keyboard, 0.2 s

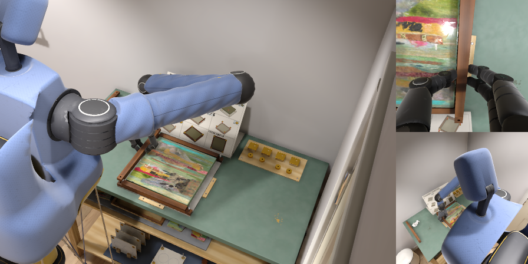R -181 1505 1431, -5 100 2, -91 -5 42, 18, tips 0 -21 176, 15 20 177, -15 20 178. Base. Camera 1571, 3 70 72, 100 -5 0

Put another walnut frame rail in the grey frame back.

> f1 w1 x15
